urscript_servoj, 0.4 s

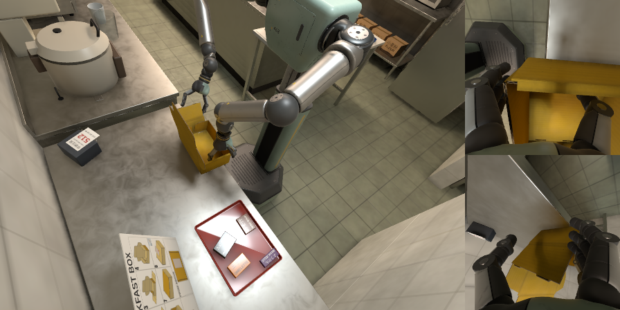R joints 60 63 -123 120 12 -38 -47, 429 -206 888, 57 28 -77, -73 60 -32, 89, tips 0 -54 145, 23 52 147, 0 52 146, -23 52 147. L joints 76 14 -125 89 -55 -14 -17, 433 96 819, 0 6 -100, 100 -3 0, 105, tips 0 63 145, 23 -59 147, 0 -60 147, -23 -60 147. Torso joints 889. Base. Camera 868 598 1780, -42 -41 -81, -82 55 15
servoj([1.0540, 1.0961, -2.1498, 2.0933, 0.2178, -0.6667, -0.8209]) # right
rq_move(75) # right
set_thumb([0.000, -0.054, 0.145]) # right
set_index([0.023, 0.052, 0.147]) # right
set_middle([0.000, 0.052, 0.146]) # right
set_ring([-0.023, 0.052, 0.147]) # right
servoj([1.3279, 0.2475, -2.1784, 1.5458, -0.9602, -0.2372, -0.2932]) # left
rq_move(42) # left
set_thumb([0.000, 0.063, 0.145]) # left
set_index([0.023, -0.059, 0.147]) # left
set_middle([0.000, -0.060, 0.147]) # left
set_ring([-0.023, -0.060, 0.147]) # left
set_torso([0.889])
set_base([0.000, 0.000, 0.0000])

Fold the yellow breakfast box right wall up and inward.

servoj([1.1429, 1.0460, -2.1195, 2.1084, 0.0481, -0.6420, -1.2162]) # right
rq_move(74) # right
set_index([0.023, 0.053, 0.147]) # right
set_middle([0.000, 0.053, 0.146]) # right
set_ring([-0.023, 0.053, 0.147]) # right
servoj([1.3033, 0.2207, -2.1829, 1.4578, -0.9753, -0.1426, -0.3393]) # left
rq_move(73) # left
set_thumb([0.000, 0.054, 0.148]) # left
set_index([0.023, -0.060, 0.147]) # left
set_middle([0.000, -0.059, 0.147]) # left
set_base([0.000, 0.000, -0.0001])
